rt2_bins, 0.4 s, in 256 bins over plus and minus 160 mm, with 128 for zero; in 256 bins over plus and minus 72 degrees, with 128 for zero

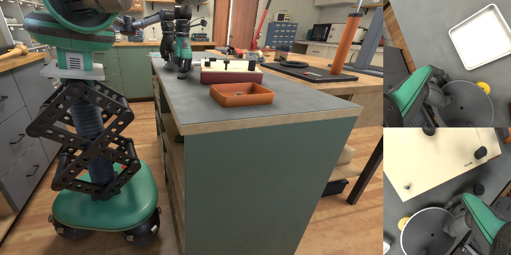R 424 -14 888, -1 61 -79, -1 -79 -61, 29, tips 15 27 124, 24 72 125, 6 71 125, -10 40 67, -22 39 60. L 422 105 887, 1 -61 -79, 3 -79 61, 27, tips 15 -28 124, 24 -70 126, 7 -69 125, -10 -40 66, -21 -39 60. Base. Camera 72 -900 1057, 37 80 -47, 91 -41 1

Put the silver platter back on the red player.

0 128 128 131 128 128 128 190 128 131 128 128 128 128 128 128 128 128 128 128 128 128 128 128 128 131 128 128 128 212 128 122 127 127 132 127 128 131 127 128 128 126 128 128 126 128 128 128
